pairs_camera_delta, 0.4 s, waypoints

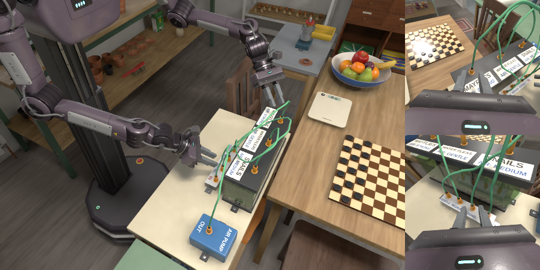R 37 86 943, 78 39 49, 7 73 -68, 28. L 267 -117 971, 35 94 0, -89 33 -30, 28. Base. Camera 835, -1 -69 -73

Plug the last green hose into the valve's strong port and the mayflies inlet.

R: position x=-52 y=-34 z=-52 rotation rx=-0.1 ry=-0.4 rz=-0.3 | L: position x=-43 y=-68 z=+22 rotation rx=+0.2 ry=-0.3 rz=+0.2 | base forward=+0 left=+1 turn_left=+0.0
